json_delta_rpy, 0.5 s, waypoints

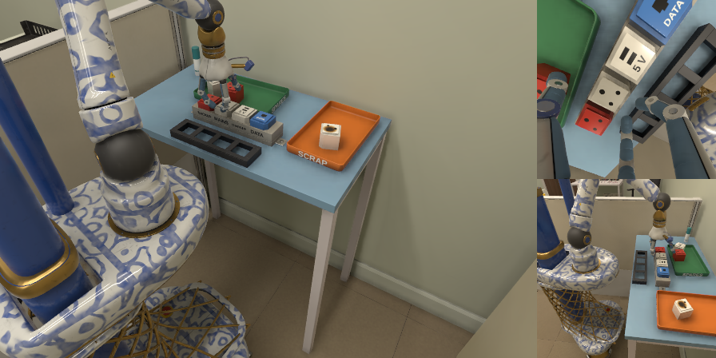R 426 131 964, 3 0 -100, -98 -21 -3, 75, tips 0 -93 141, 17 13 147, -18 11 147. Base. Camera -185 -598 1527, 55 49 -67, 66 -75 0

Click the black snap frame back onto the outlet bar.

{"arm": {"position": {"x": -101.2, "y": -47.4, "z": 1.8}, "rotation": {"roll": 0.0, "pitch": 1.4, "yaw": -1.4}, "thumb": {"thumb_x": 0.0, "thumb_y": -0.2, "thumb_z": -0.4}, "index": {"index_x": -0.3, "index_y": 0.0, "index_z": -0.2}, "middle": {"middle_x": 0.0, "middle_y": 0.3, "middle_z": 0.6}}, "base": {"forward": 0.1, "left": 0.0, "turn_left": 0.0}}
